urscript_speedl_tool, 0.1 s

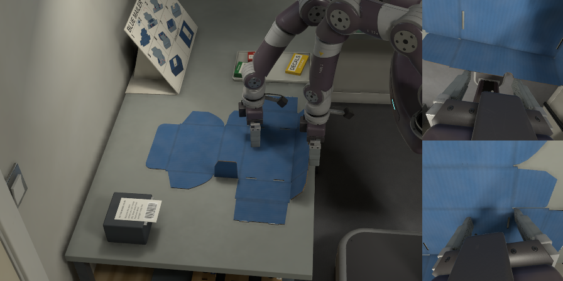R 47 1306 1418, -1 100 0, -2 0 100, 94. L 218 1262 1282, 1 100 0, 16 0 99, 94. Base. Camera 1321, -5 68 73, 100 7 0

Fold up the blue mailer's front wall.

speedl(in_tool([0.000, 0.000, 0.000, 0.00, 0.00, 0.00]), a=5) # right
rq_move(0) # right
speedl(in_tool([0.154, -0.002, -0.038, 0.00, 0.00, 0.00]), a=5) # left
rq_move(0) # left
set_base([0.000, 0.000, 0.00])
